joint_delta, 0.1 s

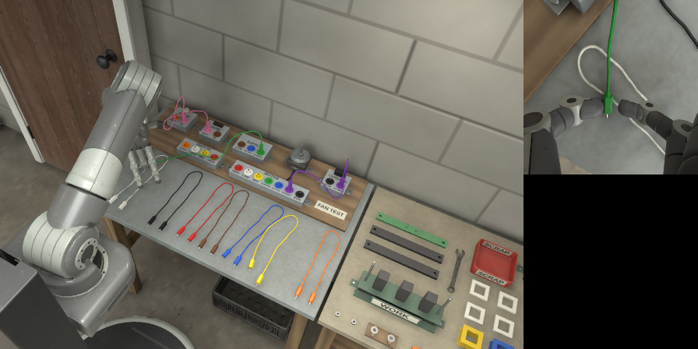R joints -5 64 35 89 138 -62 44, 592 236 32, 5 -21 -98, -75 -65 10, 17, tips 0 -21 158, 30 123 158, 0 19 160, -30 124 157. Torso joints 844. Base. Camera -219 -559 1289, 59 25 -77, 46 -89 6

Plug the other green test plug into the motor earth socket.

R497511495495492507501501t500500500i500502498m500500500r500499500 B500500500
